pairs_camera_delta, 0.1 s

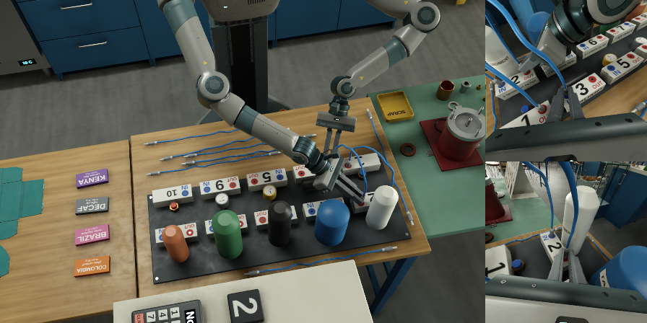R 383 119 1619, 76 59 28, -43 77 -47, 12. L 294 1 1697, -16 96 22, -96 -20 18, 12. Base. Camera 2326, -5 -54 -84

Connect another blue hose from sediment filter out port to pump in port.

R: position x=-1 y=+9 z=+15 rotation rx=+1.0 ry=-0.9 rz=+1.1 grip=-12 | L: position x=+1 y=+7 z=+14 rotation rx=+1.5 ry=+0.3 rz=-0.3 grip=-12 | base forward=+0 left=+0 turn_left=+0.0
